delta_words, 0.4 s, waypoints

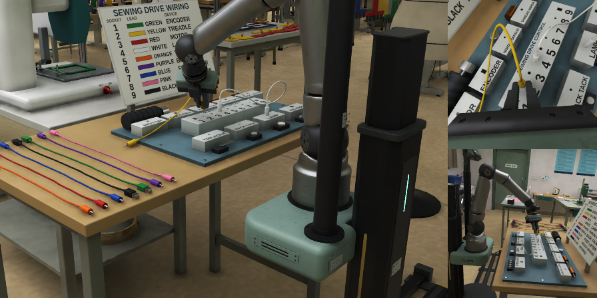R -58 440 1592, 13 81 57, 98 0 -21, 13. Base. Camera 539, 0 34 94, 100 -1 0

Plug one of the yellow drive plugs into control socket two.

R left 1 down 15 away 1 tipaway 0 close 12
